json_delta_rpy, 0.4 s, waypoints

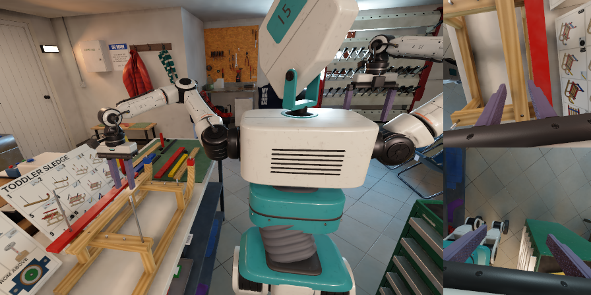R 320 -300 366, 0 0 -100, 0 -100 0, 128. L 44 602 184, -6 0 -100, 1 100 0, 46. Base. Camera -530 129 602, 90 15 -40, 15 -99 -4

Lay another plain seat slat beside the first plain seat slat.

{"right": {"position": {"x": -0.9, "y": -0.7, "z": 0.3}}, "left": {"position": {"x": 0.9, "y": 0.1, "z": 27.3}, "rotation": {"roll": 0.1, "pitch": -1.1, "yaw": 0.0}}, "base": {"forward": -0.4, "left": 0.0, "turn_left": 0.0}}
